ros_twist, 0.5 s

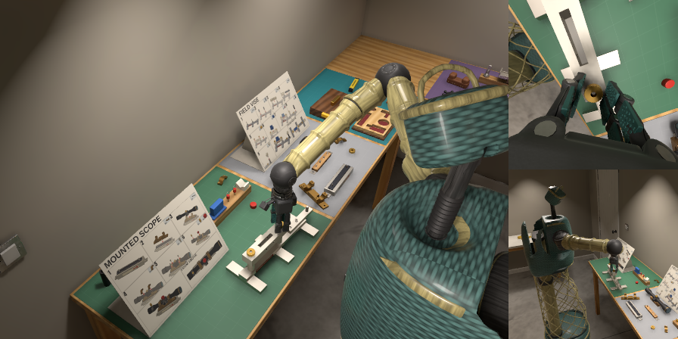R 535 -259 135, 1 1 -100, 73 -69 0, 37. Base. Camera 46 705 1347, 39 -63 -66, -85 -53 1

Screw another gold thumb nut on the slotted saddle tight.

twist: {linear: {x: 0.000, y: 0.000, z: 0.000}, angular: {x: 0.00, y: -0.01, z: 0.09}}
gripper: {position: 0.000}
cmd_vel: {linear: {x: 0.000, y: 0.000}, angular: {z: 0.000}}
